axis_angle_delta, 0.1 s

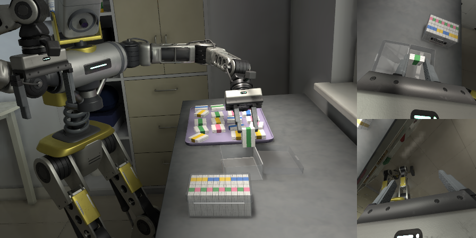R 316 -342 309, 0 0 -100, 0 -100 0, 110. L 591 113 130, 40 -58 -71, -83 -56 -1, 37. Base. Camera 1012 -797 518, -56 76 -33, 82 57 -8

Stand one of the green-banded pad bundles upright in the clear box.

right position: 0.0 0.0 0.0
left position: 0.1 -0.2 -0.1; rotation: -0.25 0.61 0.75 0.1; gripper: 3.6
base: 0.0 0.0 0.0
